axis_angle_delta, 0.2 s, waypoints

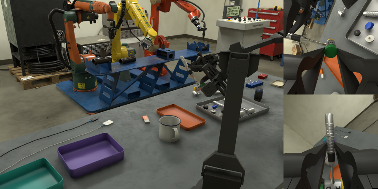R 494 2 224, 28 95 -10, 76 -29 -58, 15. L 405 14 161, 76 -25 -60, -65 -27 -71, 24. Camera -165 997 582, 64 -66 -39, -72 -70 1

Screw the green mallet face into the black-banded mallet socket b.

right gripper: 0.5
left rotation: 0.25 -0.56 -0.79 0.2; gripper: 1.4
